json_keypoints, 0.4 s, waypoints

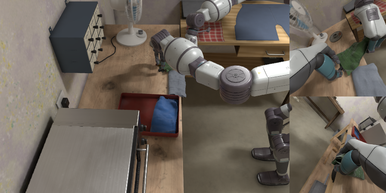R 687 -237 815, 26 0 -97, 0 100 -1, 10, tips 21 43 153, 30 73 155, 6 74 154. L 837 -141 879, -4 9 -99, -28 95 10, 26, tips 22 -35 153, 30 -82 155, 6 -81 155. Base. Camera 791 1004 1855, 9 -67 -74, -100 -9 -4
{"right": {"points": [656.1, -236.9, 931.2, 687.0, -252.6, 815.3, 686.9, -222.2, 815.1], "thumb": [21.4, 42.7, 153.0], "index": [30.1, 73.0, 154.5], "middle": [6.4, 73.8, 154.3]}, "left": {"points": [841.6, -152.8, 998.8, 830.6, -119.2, 881.8, 843.6, -163.6, 877.1], "thumb": [21.6, -34.6, 153.2], "index": [29.6, -81.7, 154.6], "middle": [5.8, -81.4, 154.7]}, "base": [0.0, 0.0, 0.000]}

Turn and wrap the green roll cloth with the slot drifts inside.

{"right": {"points": [656.2, -237.0, 931.3, 687.1, -252.3, 815.4, 687.0, -222.6, 815.3], "thumb": [21.3, 43.0, 152.9], "middle": [6.0, 72.8, 154.5]}, "left": {"points": [878.9, -164.9, 999.9, 870.0, -140.0, 880.5, 885.6, -183.8, 879.3], "thumb": [21.1, -34.2, 153.9], "index": [29.4, -82.1, 154.9], "middle": [5.9, -81.4, 154.7]}, "base": [0.2, -0.2, 0.000]}
